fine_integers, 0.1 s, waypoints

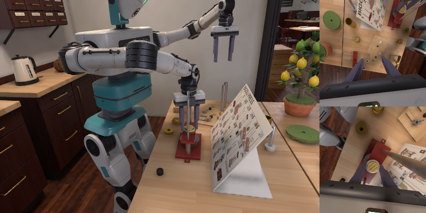R 372 46 106, 1 0 -100, 75 66 1, 52. L 399 395 349, 0 0 -100, -77 -64 0, 67. Base. Camera 720 -680 571, -52 75 -41, 83 55 -6
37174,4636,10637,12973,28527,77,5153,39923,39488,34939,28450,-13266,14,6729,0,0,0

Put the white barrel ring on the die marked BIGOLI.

37189,4639,10486,13043,28607,14,4306,39916,39492,34930,28422,-13357,32,6729,2,6,3
